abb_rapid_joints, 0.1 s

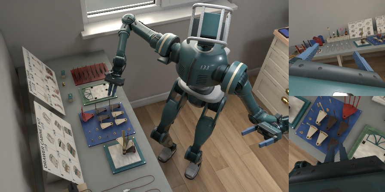R joints 67 104 -86 132 -113 44 27, 364 -393 102, 52 9 -85, 17 -98 0, 15. L joints -17 29 69 123 112 -79 115, 319 435 287, 86 -51 -7, -49 -77 -41, 110. Torso joints 371. Base. Camera 1294 454 1411, -58 -38 -73, -58 82 4
T_ROB_R: MoveAbsJ [67.0,104.5,-85.6,132.2,-112.7,43.6,27.1], vmax, fine, tool0;
T_ROB_R: g_MoveTo 15.1;
T_ROB_L: MoveAbsJ [-16.9,29.1,69.3,122.5,111.8,-79.3,114.8], vmax, fine, tool0;
T_ROB_L: g_MoveTo 110.0;
Set_torso [370.6];
Set_base [0.0,0.0,0.0];

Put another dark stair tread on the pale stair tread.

T_ROB_R: MoveAbsJ [66.2,102.0,-86.7,130.6,-115.5,42.6,29.1], vmax, fine, tool0;
Set_base [-0.1,-0.3,0.0];
